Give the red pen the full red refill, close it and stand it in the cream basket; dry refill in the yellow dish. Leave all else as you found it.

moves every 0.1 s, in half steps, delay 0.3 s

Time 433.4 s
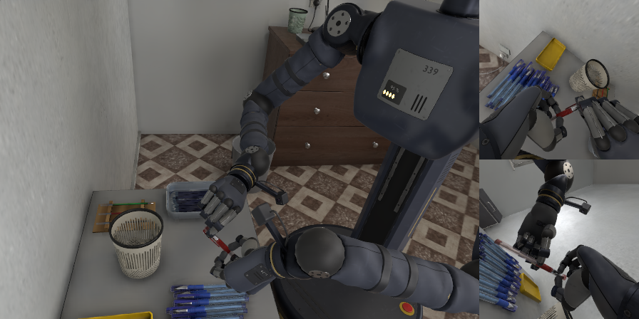C536 R496627361442558443504433426000t518535605i519555608m507545565r490542558l478541553e526615486 L507635360471548583564445554000t517465606i519445608m506457567r490459559l479460554e617615333

R486490508i502485490l500500499 Li503514491m500499498r499499498
R480486508
R478484510
R473480513
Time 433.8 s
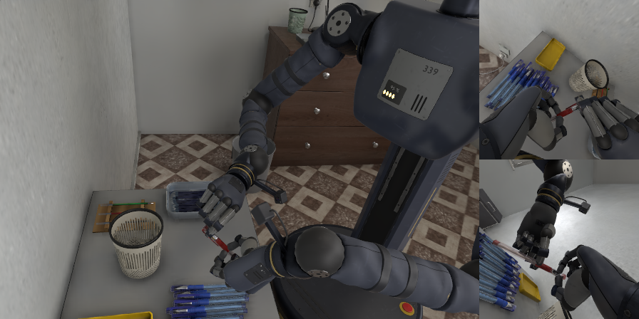C536 R495627361442558443504433426000t519536605i520555609m507545564r490543557l478541552e525615487 L507634360471548583564445554000t518464606i519445608m506456564r490458557l478458552e616615333

R475482514
R482486509
R491492504
hold
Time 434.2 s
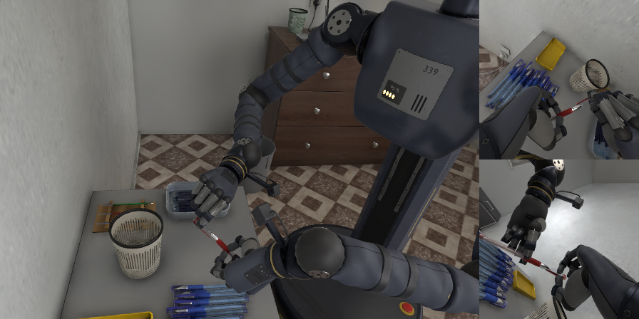C536 R490623364442558443504433426000t518536605i519555609m507545563r490543556l478541551e522611489 L507635360471548583564445554000t518464606i519445608m506455563r490458556l478458551e617615333

hold
hold
R498518510508500491500t502511495i502488492 L504498503502500509500t501488494i502512493r500499499l500500499
R498538522517500483500t502508497i502490494m500501499 L505494507508502520500t501491495i502510495
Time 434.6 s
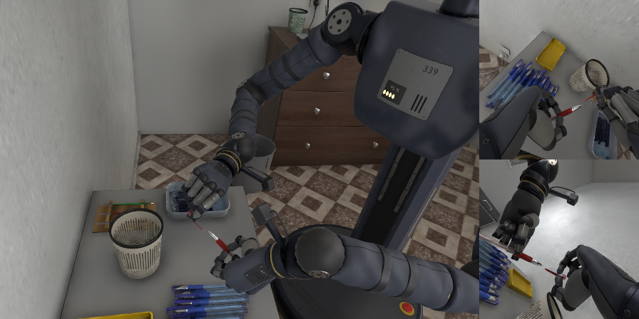C536 R488621365442558443504433426000t518536605i519555609m507545563r490543556l478541551e520609490 L507635360471548583564445554000t518464606i519445608m506455563r490458556l478458551e617615333

R500558533528498473500t501507498i501491495 L506492513515504531500t501492496i501508496
R503576539538498462500t501506498i499492495 L507490518519502542500t501494497i499507496
R506582542545500456500t502505498i497493495 L508488520521500551500i499506496
R515580539548500452500i501494496e441420479 L510486522521498553500t501495497
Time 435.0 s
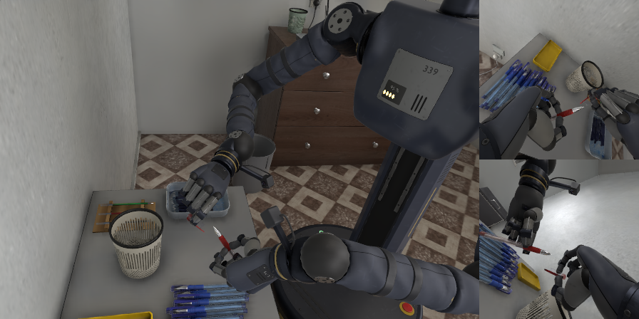C536 R488627368447568449499439421000t518535605i523555609m507545563r490543556l478541551e517606492 L508634361468541585570449551000t517464606i521445608m506455563r490457555l478458551e619617334

R524572533548500452500t501505498i501495497e448428464 L510488522520496555500i501505497
R530562526545500454500e458440453 L508488520519494552500t501495498
R532548516536498462500t500504498 L505490515517492542500t501496498e512526567
R525536509526498472500i501495497m500499501 L504494513511492530500r500500501e505516548
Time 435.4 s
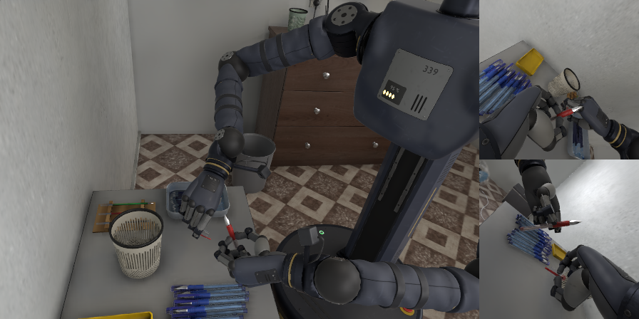C536 R491646378474594476484471406001t519534606i519555608m507546562r490543556l478541551e505590491 L509630366458514589585471545000t517465606i519445608m506455563r490457555l478458551e629624342

R516528503515500485500 L502498509505496517500i501504498l501500501e501508525
R506524501r500500501 L502498502e500504508
R502524500l501500501 Lm500500501
R500522500
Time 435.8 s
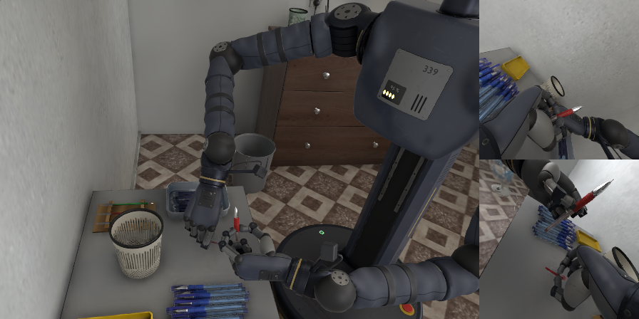C536 R497656382499600499481499402001t519534606i519555608m507545563r490543556l478541551e499581482 L510627369452493587588491547000t518465606i519445608m506455563r490457556l478458551e632629355

R500518500m500500501
R502512498
R502506498
hold
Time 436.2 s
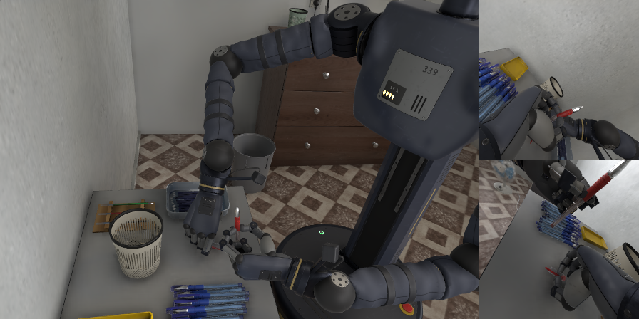C536 R498661382500600500481500402001t519534606i519555608m507545563r490543557l478541552e499583481 L510627369452492587588492547000t518465606i519445608m506455564r490457556l478458551e632630356

hold
Rt500503499i501497498
Rt500501500i500499500
Rt500499500i500501500
Rt500498500i499502500
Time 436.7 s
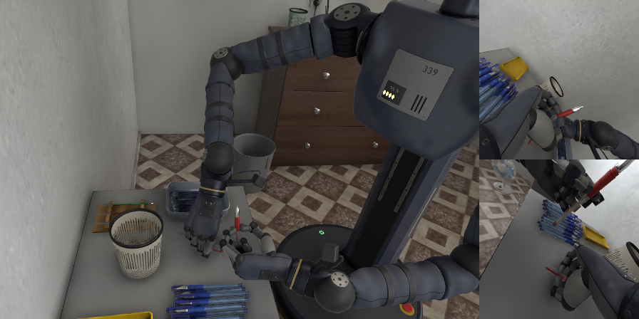C536 R498662382500600500481500402001t519534606i519555608m507545564r490543557l478541552e500584480 L510627369452492587588492547000t518465606i519445608m506455564r490457556l478458551e632630356

Rt500496500i500503499
Rt500495500i499504500
Rt499493500i499509499m500499504r500500503l500500502
Rt499498500i499507500m500500506r500498506l500499503
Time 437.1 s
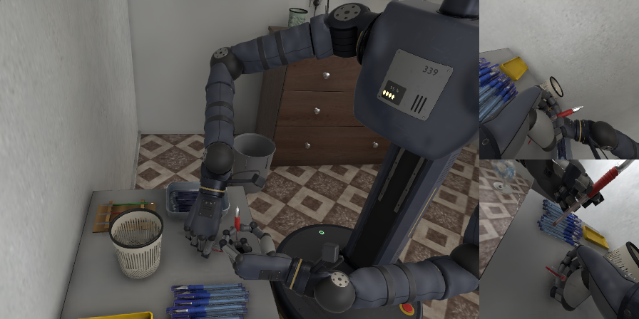C536 R498662382500600500481500402003t519532607i518557609m507545564r490543557l478541552e500584480 L510627369452492587588492547000t518465606i519445608m506455564r490457556l478458551e632630356

Rm500500506r500499504
Ri500501500m500500506l501497504
R500498500r500500502l501498503
R500494500m500500503l501499503
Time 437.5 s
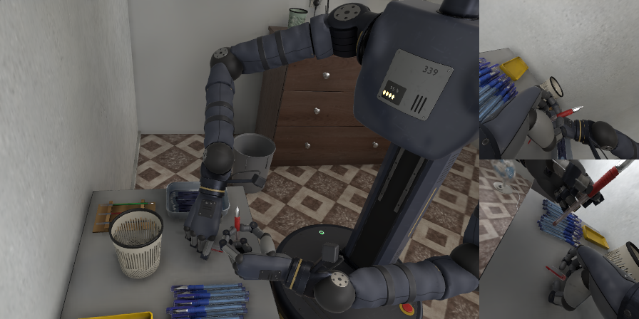C536 R498662382500600500481500402013t518527607i517566608m507544569r490542561l478541554e500584480 L510627369452492587588492547000t518465606i519445608m506455564r490457556l478458551e632630356

R500488500r500500502
R500478500r500500502l500500502
R500470500
R500466500r500499501
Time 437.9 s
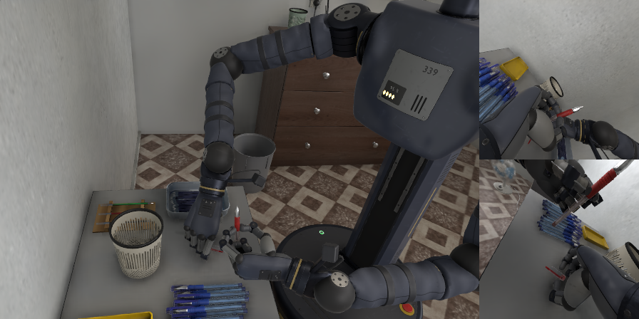C536 R498662382500600500481500402012t518528607i517566608m507544574r490541563l479539558e500584480 L510627369452492587588492547000t518465606i519445608m506455564r490457556l478458551e632630356

R500468500r500499501
R498476500
R500484500
hold
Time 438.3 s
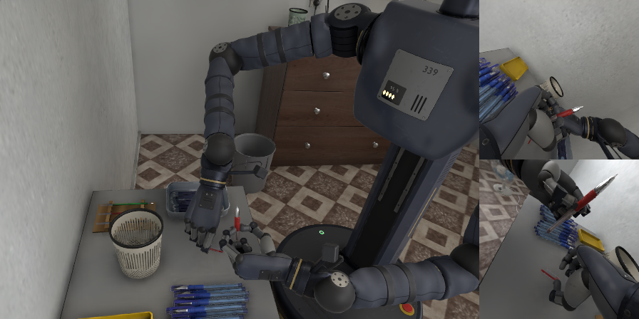C536 R498655382500600500481500402012t518528607i517566608m507544574r490541565l479539559e499582482 L510627369452492587588492547000t518465606i519445608m506455564r490457556l478458551e632630356

hold
R500500500
hold
hold
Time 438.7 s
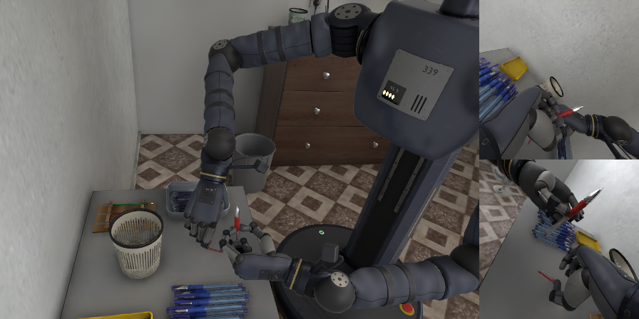C536 R498652382500600500481500402012t518528607i517566608m507544574r490541566l479539559e498580482 L510627369452492587588492547000t518465606i519445608m506455564r490457556l478458551e632630356

Rt500497504i499504506m499499505
Rt500487513i500516515m498505523
Rt501475518i502530517m498528544
Rt500468513i504531510m501552544
Rt498474504m504552528
Rt497485499i502506499m500532508
Rt497493498i503504499m500519500
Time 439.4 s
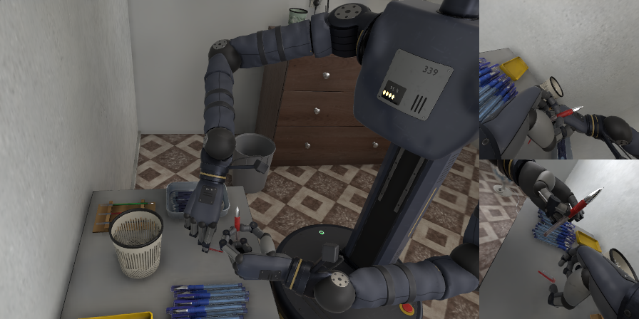C536 R498652382500600500481500402036t518515620i519586623m505547598r490541566l479539559e498580482 L510627369452492587588492547000t518465606i519445608m506455564r490457556l478458551e632630356

Ri503503499
hold
Rt500499500
Lt501496499r500501501l500501501
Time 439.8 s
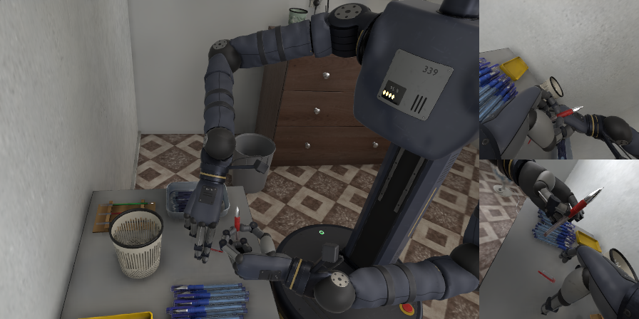C536 R498652382500600500481500402096t516489624i522604625m506600626r490541566l479539559e498580482 L510627369452492587588492547000t518465606i519445608m506455564r490457556l478458551e632630356

hold
R500498500t500506501i500490501m500494500
R500494500500504498500t500514501i500484501m500488500
R500488500500508498500t500514501i500486501m500488500
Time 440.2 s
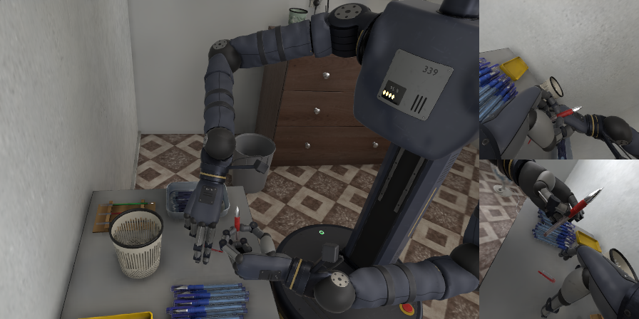C536 R498652382500600500481500402096t515487623i524606624m506607625r490541566l479539559e498580482 L510627369452492587588492547000t518465606i519445608m506455564r490458557l478459552e632630356

R502480498498516500500t500511501i500488500m500488500
R502470498498522500500i500488500m500488500
R502462498498528498500i500488500m500488500
R503456496498534498500t500501498i500488500m500488500e498496498
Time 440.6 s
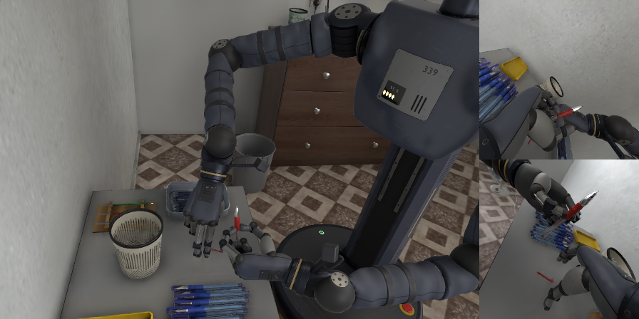C536 R498651382500600500476500403078t515500624i524590625m506595625r490541566l479539559e498580482 L510627369452492587588492547001t518466607i519445608m506455564r490458557l478459552e632630356

R505452497498538498500t500507499i500488500m500488500
R503448494499540496500t500510500i500488500m500488500
R505452495499542496500t500511500m500488500
R505452493499544496500t500511500i500494500m500489500
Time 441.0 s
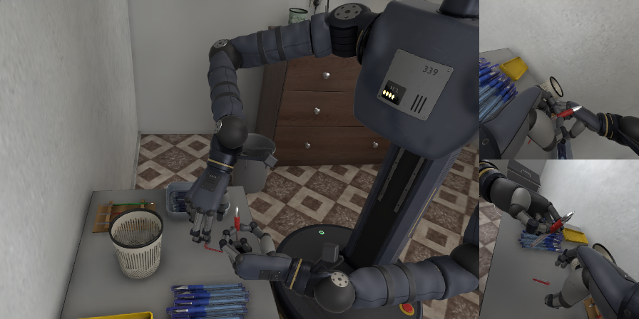C536 R498642381502600498455499411058t515505625i524575626m506580625r490541566l479539559e498580483 L510627369452492588588492547001t518466607i519445608m506455564r490458557l478459552e632630356

R507452493501546496500t500511500m500495500
R505452493501546496500t500512500m500496500
R507456493501546496500t500509500i500499500m500499500e494494454
R507460493501546494500t501511497i499493498m500492498r500500499l500501499
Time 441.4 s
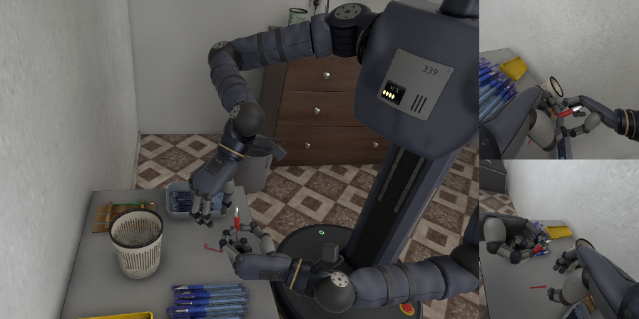C536 R499631380504600496428500430032t515518625i524564626m506565625r490541566l479539559e498580480 L510627369452492587588492547001t518466607i519445608m506455564r490458557l478459552e632630356

R508462491501546494500t500504500i500499500m500499500r500500501l500501500
R508464489501546494500t501510498i499496499m500496499r500500499
R508466489501546494500t499497501i501503501m500503501r500500501
R508470489501546494500t499499501e502490443
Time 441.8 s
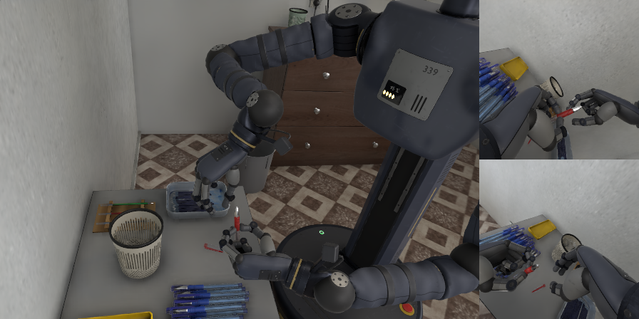C536 R501622379506600494409503460014t516531623i523560625m506560624r490541565l478539559e497580471 L510627369452492587588492547001t518466607i519445608m506455564r490458557l478459552e632630356

R510474490501546494500e498474445
R510476490503546493500e496462446
R508478489503546493500e497458449
R508478489501546492500e501458453
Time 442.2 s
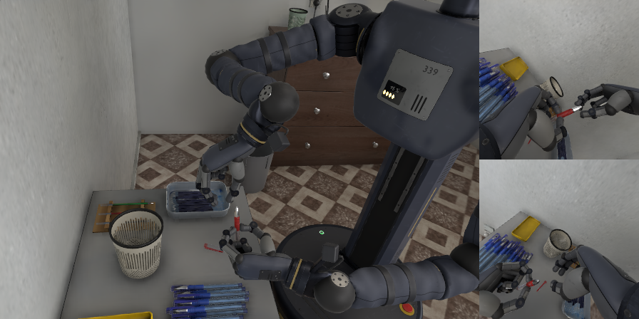C536 R503615376508599491400508494016t515531624i524562625m506562625r490541566l478540559e498580459 L510627369452492587588492547001t518466607i519445608m506455564r490458557l478459552e632630356

R510482490501544492500e500448457
R510486488503544493500e499442459
R508488487503542493500e503448462
R508490489501540492500e507458465
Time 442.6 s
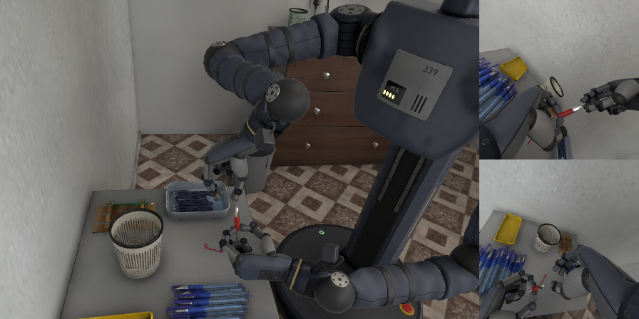C536 R505610374511599489405513529016t515531625i524562625m506562625r490541566l478540559e497571448 L510627369452492587588492547001t518466607i519445608m506455564r490458557l478459552e632630356

R510494490501538492500e508464469
R510496490503534493500e509476471
R508496491503530494500e508480477
R507498493501526494500e508486481
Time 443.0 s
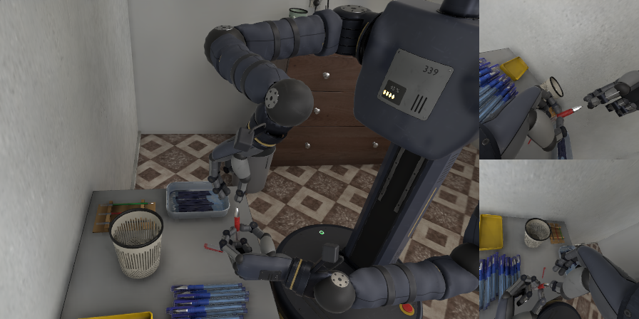C536 R507608371512598487420517557016t515531625i524562625m506562625r490541566l478540559e498560440 L510627369452492587588492547001t518466607i519445608m506455564r490458557l478459552e632630356

R505498495501518496500e504486491
R503500496500510498500
hold
hold
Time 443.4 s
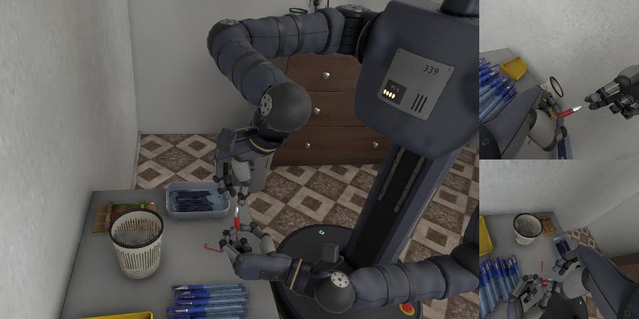C536 R509607369514598486435519573016t515531625i524562625m506562625r490541566l478540559e500556434 L510627369452492587588492547001t518466607i519445608m506455564r490458557l478459552e632629356

hold
R502508502500506500500e500496500
R506516503500514502500e500492498
R506522501500514502500e503496494 Le500500500
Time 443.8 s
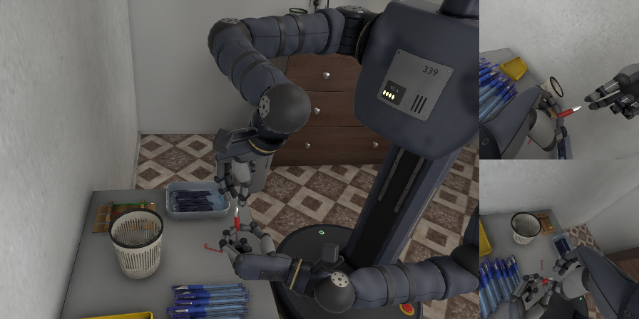C536 R509607369514598486437520575016t515531625i524562625m506562625r490541566l478540559e500555433 L510627369452492587588492547001t518466607i519445608m506455564r490458557l478459552e632630356

R506524499500510502500e503502494
R505524497500506500500e503500496
R503522496e503496493
R501516496e503492494
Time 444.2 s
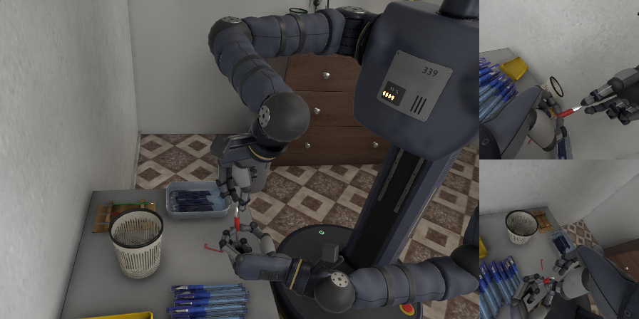C536 R510611369511598485443519580016t515531625i524562625m506562625r490541566l478540559e500554433 L510627369452492587588492547001t518466607i519445608m506455564r490458557l478459552e632630355

R500510498e500492498 Le500500500
R502506500e500494500
hold
R500498500
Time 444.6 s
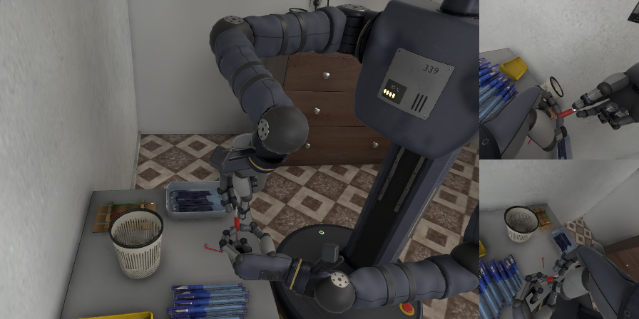C536 R510615369511598485445519581016t515531625i524562625m506562625r490541566l478540559e501553431 L510627369452492587588492547001t518466607i519445608m506455564r490458557l478459552e632629356

L500500500
Rt500506500i500495500m500496500
Rt500507500m500495500
Rt500507500i500494500m500495500
Rt500506500i499494500m500495500
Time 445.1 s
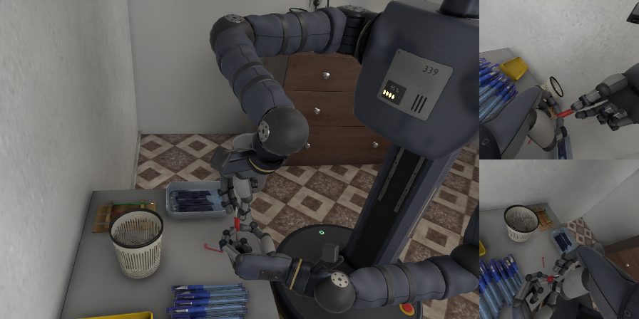C536 R511615369511598484445519581016t515531625i524562625m506562625r490541566l478540559e501552431 L510627369452492587588492547001t518466607i519445608m506455564r490458557l478459552e632630356

Rt500506500i500494500m500495500
Rt500502500i500497500m500495500
Rt501504499i499497499m500499500
Rt501509497i499496498m500498498r500500498l501500499
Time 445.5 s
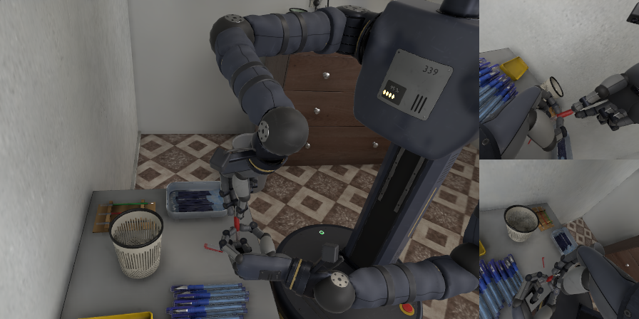C536 R510615369511598484445519581002t515538625i524556626m506556626r490541566l478540559e501552431 L510627369452492587588492547001t518466607i519445608m506455564r490458557l478459552e632630356

R500500500498496502500t501509497i499497499r500500497l501500497
R500500500495476503500e497472507
R500500502495450507500t501506498i499496499r500500497
R502500502492422513500r500500497l500500498e486466532
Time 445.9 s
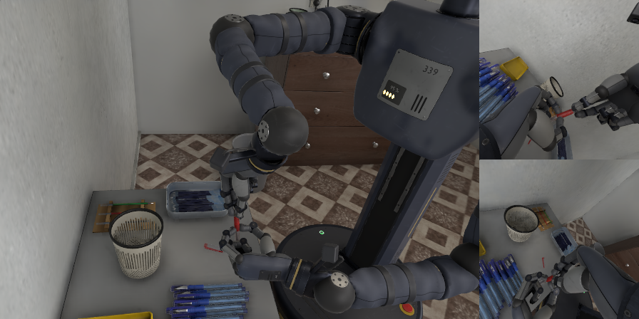C536 R510615369511598484444519581000t515540625i524554626m506555626r490541565l479540559e501552431 L510627369452492587588492547001t518465607i519445608m506455564r490458557l478459552e632630356

R502500502489402516500m500497499
R502498502488396518500t500507498r500501498l500501498
R502500502488394518500r500501498
R500500502487394516500 Lt501496498m500501501l501500500
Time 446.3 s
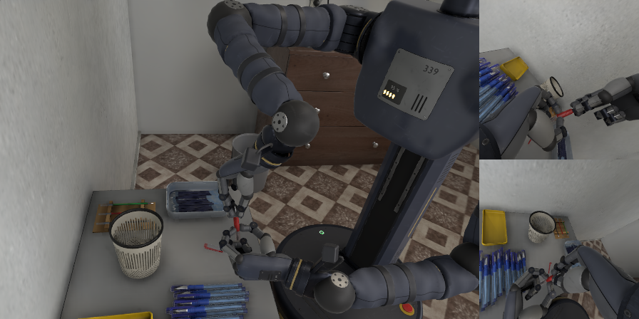C536 R510615369511598484413517547000t516541625i524554626m506555625r490540561l479540556e499546435 L510627369452492587588492547001t518466607i519445608m506455564r490458557l478459552e632629356

R500500502487394516500
R500500502486392518500e486496595 Lr500500501
R500500502486392518500 Lm500500501l500500501
R500500502487396516500e499482571
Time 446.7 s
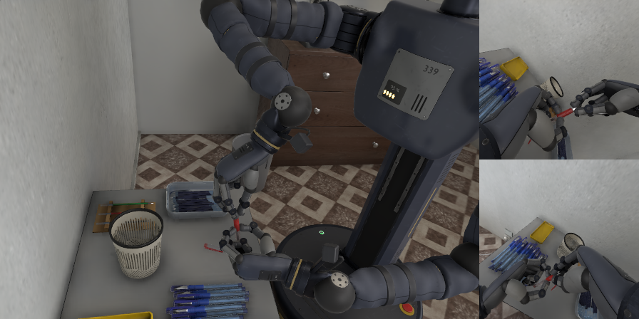C536 R511615369511598484405506469000t516541625i524554626m506555625r490541560l479541554e494544451 L510627369452492587588492547000t518466607i519445608m506456564r490458557l478459552e632629356

R498502502489402514500
R498500500492430511500
R496498497493462505500
R498500498496478501500
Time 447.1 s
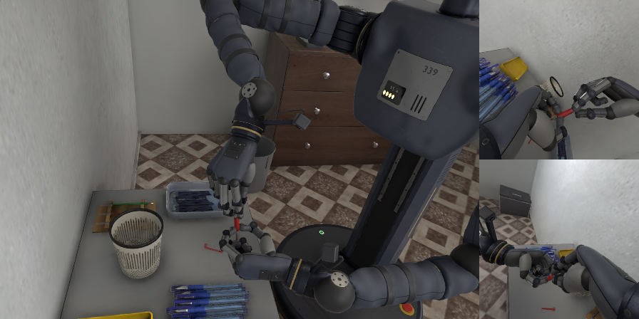C536 R511616370511598485457491410000t516541625i525554626m506555625r490541559l479541554e492541469 L510627369452492588588492547000t518466607i519445608m506456565r490458558l478459553e632630356

R498500500498482502500
R500500500498482502500 Lr500500499l501500499
R500500498497482504500
R500502498499482504500 Lm500500499
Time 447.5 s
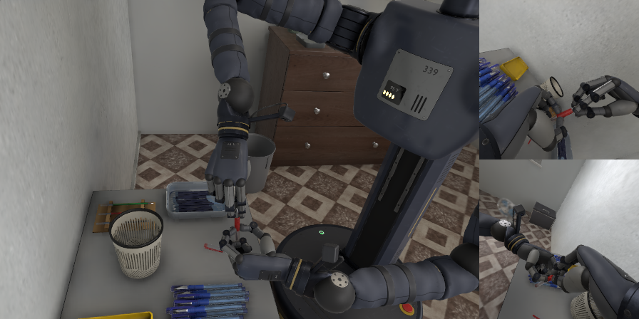C536 R511615369511598484486485402000t516541625i525554626m506555625r490541559l479541554e493534470 L510627369452492587588492547000t518466607i519445608m506456565r490458558l478459553e632630356

R496498497497482504500e528432446
R496498499497482504500e521456461
R500500502498480502500e507488483
R500500502500478502500e499504496
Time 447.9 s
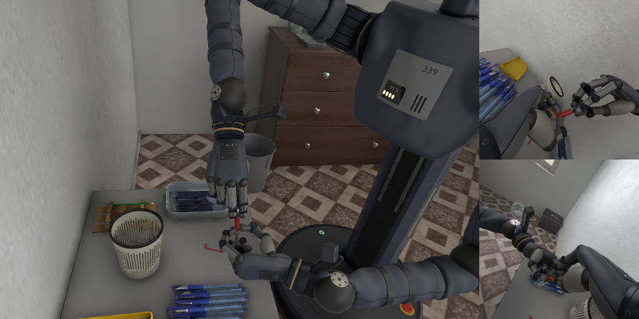C536 R510615369511598484501484401000t516541625i525554626m506555625r490541559l479541554e496524463 L510627369452492587588492547000t518466607i519445608m506456565r490458558l479459552e632630356

R500500500495452507500
R500500498489416514500e491530482
R500500498488396518500e483558483
R498502502490392519500e480580478
